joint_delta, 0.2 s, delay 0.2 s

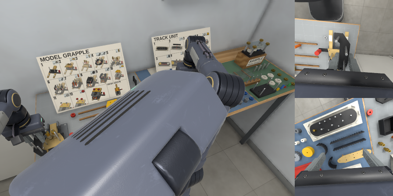R joints 0 12 -28 76 -12 83 -7, 410 -453 162, 0 0 -100, 34 94 0, 110. L joints 13 8 24 96 -23 81 10, 403 244 151, 0 0 -100, 9 100 0, 27. Torso joints 411. Base. Camera -67 44 749, 59 -34 -73, -47 -88 4

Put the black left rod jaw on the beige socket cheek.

R500500500500499499500500 L508500492520495478494473 B500500500
